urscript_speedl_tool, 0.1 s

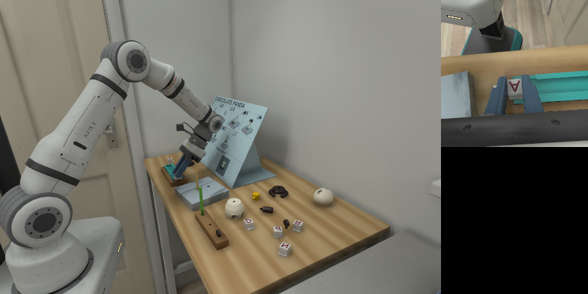R -178 385 841, -59 75 -29, -43 1 90, 19. Camera 430, -2 33 94, 100 5 0

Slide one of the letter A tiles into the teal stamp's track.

speedl(in_tool([-0.004, 0.076, -0.004, 0.00, 0.00, 0.00]), a=5)
rq_move(255)
